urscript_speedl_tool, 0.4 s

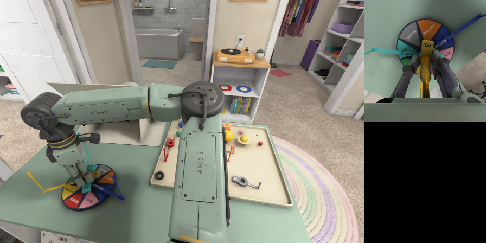R -317 465 326, 0 100 0, 49 0 -87, 31. Base. Camera 533, 0 61 79, 100 0 0

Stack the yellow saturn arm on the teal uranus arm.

speedl(in_tool([-0.002, -0.001, 0.000, 0.00, 0.01, 0.00]), a=5)
rq_move(167)
set_base([0.000, 0.000, 0.000])
